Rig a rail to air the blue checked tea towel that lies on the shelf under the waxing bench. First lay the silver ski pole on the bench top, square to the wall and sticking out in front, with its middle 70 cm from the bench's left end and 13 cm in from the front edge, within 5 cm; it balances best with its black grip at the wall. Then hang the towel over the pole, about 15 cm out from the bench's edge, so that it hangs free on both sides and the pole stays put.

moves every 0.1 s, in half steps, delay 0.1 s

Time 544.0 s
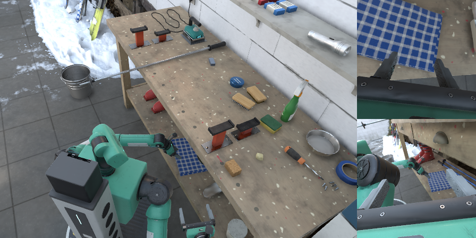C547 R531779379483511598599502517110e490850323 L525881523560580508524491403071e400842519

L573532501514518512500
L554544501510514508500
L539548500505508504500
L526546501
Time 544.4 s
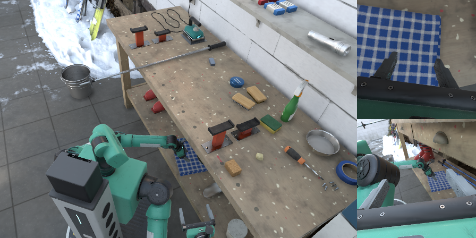C547 R531779379483511598599502517110e490850323 L538890523555583507514500401071e416839514

L516538500
L507526500
hold
hold
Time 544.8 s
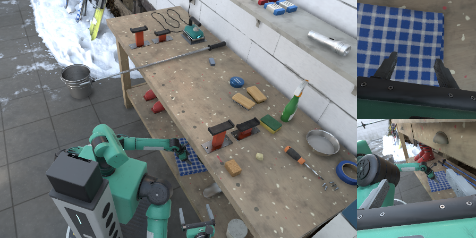C547 R531779379483511598599502517110e490850323 L541896523555583507514500401071e419840511

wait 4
L500496500
hold
hold
hold
L501522497501502502491
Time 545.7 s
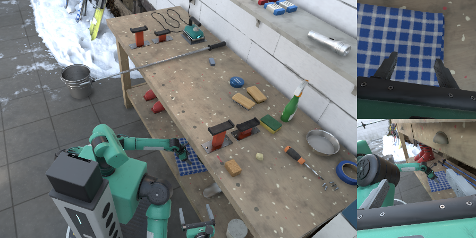C547 R531779379483511598599502517110e490850323 L541896523555583507514500401071e419840511

L500546496501504502487
L500556496
L501548497
L499540498
